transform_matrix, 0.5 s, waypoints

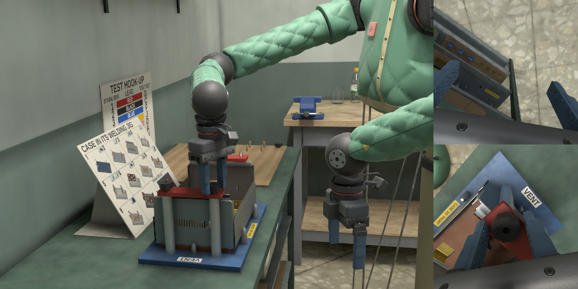R 695 247 199, 0 0 -100, 81 59 0, 44. L 454 456 102, 0 0 -100, 0 100 0, 110. Base. Camera 871 1358 583, -16 -96 -24, -98 18 -4
right matrix: -0.587 0.809 -0.002 0.695 0.809 0.587 -0.003 0.247 -0.001 -0.003 -1.000 0.199; gripper: 0.044
left matrix: -1.000 0.000 -0.002 0.454 0.000 1.000 0.000 0.456 0.002 0.000 -1.000 0.102; gripper: 0.110
base: 0.000 0.000 0.000

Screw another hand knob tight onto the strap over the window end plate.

right matrix: -0.601 0.799 -0.004 0.691 0.799 0.601 -0.005 0.236 -0.002 -0.006 -1.000 0.232
left matrix: -1.000 0.000 -0.002 0.454 0.000 1.000 0.001 0.456 0.002 0.001 -1.000 0.102
